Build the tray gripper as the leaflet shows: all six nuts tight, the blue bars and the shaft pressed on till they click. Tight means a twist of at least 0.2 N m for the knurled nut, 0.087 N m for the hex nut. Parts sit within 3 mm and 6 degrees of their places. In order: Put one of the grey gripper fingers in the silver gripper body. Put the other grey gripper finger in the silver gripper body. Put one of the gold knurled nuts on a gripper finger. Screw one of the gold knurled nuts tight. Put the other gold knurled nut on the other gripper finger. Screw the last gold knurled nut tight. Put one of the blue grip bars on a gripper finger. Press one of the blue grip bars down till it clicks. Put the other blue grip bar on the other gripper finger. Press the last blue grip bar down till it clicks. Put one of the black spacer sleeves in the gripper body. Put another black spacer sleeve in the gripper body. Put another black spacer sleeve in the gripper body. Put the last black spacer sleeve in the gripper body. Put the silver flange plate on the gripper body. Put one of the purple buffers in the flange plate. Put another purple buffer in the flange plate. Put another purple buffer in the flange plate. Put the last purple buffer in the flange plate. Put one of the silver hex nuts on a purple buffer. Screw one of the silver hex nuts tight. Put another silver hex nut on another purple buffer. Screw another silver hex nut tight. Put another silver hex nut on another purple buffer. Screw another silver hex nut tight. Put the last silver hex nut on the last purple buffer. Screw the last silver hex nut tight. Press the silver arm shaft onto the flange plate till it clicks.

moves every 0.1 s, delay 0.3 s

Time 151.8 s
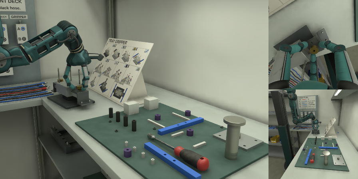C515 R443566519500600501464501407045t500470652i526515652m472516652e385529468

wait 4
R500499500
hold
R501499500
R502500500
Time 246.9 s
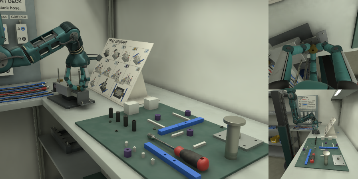C515 R443567519501600500480500402019t500482649i515509649m485509648e385529468

R501500501501513500500t500525484i475480480m524481480
R501500501500508500500t500526483i474479478m526480479
R500500501500503500500i474479478m526480479
Ri474479478m526480479
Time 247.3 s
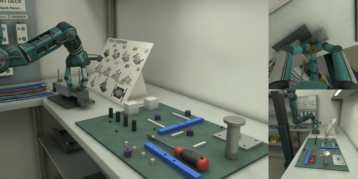C515 R443567519500600500462500408019t500482649i515509649m485509648e384529467

Ri474479478m526480479
Rt500523486i476480481m524481481
Rt500520489i480482485m520484485
Rt500517491i483484488m516485488
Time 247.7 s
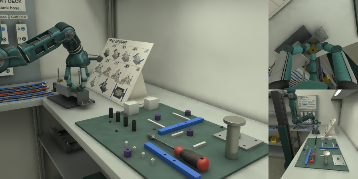C515 R443567519500600500455500411019t500482649i515509649m485509648e383529467

Rt500515492i486485490m514486490
R501500501500498500500t500514493i488486491m512487492
R501500501500489500500t500513493i489487492m511488492
R501500501500479500500t500513494i490487493m510488493
R500500501500474500500i490487493m510489493
R500500501500475500500i491488493m509489493
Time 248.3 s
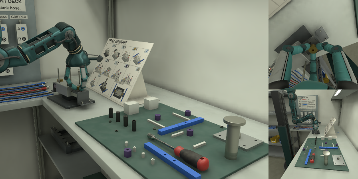C515 R443567519500600500457500410020t500481649i516509649m485509649e383529467

R501500501500483500500i491488494m509489494
Rt500512494i492488494m508490494
Ri492489494m508490494
Ri493489495m508490495
